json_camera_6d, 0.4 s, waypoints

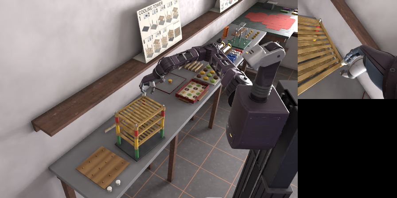R -7 -40 1392, -1 79 62, -96 -18 21, 30, tips 13 18 105, 20 60 105, 5 60 105, -8 34 55, -18 32 50. Base. Camera 1090, 1 -79 -61
{"arm": {"position": [-0.007, -0.040, 1.392], "rotation": [-0.272, 0.590, -0.761, -0.962, -0.177, 0.207], "gripper": 0.030, "thumb": [0.013, 0.018, 0.105], "index": [0.020, 0.060, 0.105], "middle": [0.005, 0.060, 0.105], "ring": [-0.008, 0.034, 0.055], "little": [-0.018, 0.032, 0.050]}, "base": [0.000, 0.000, 0.000]}

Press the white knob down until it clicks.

{"arm": {"position": [-0.006, -0.024, 1.403], "rotation": [-0.272, 0.586, -0.764, -0.962, -0.173, 0.210], "gripper": 0.030, "thumb": [0.013, 0.018, 0.105], "index": [0.020, 0.060, 0.105], "middle": [0.005, 0.061, 0.106], "ring": [-0.008, 0.034, 0.055], "little": [-0.018, 0.032, 0.049]}, "base": [0.000, 0.000, 0.000]}
